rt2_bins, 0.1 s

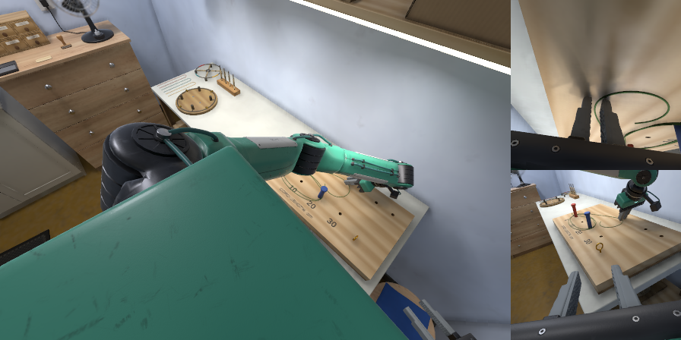R 429 -197 151, 30 91 -28, 95 -31 0, 41. L 683 175 52, -7 57 -82, -99 -12 0, 12. Base. Camera 97 56 780, 34 46 -82, 80 -60 0

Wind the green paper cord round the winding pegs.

0 128 128 128 128 128 128 161 127 117 128 128 128 122 227 128 128 128
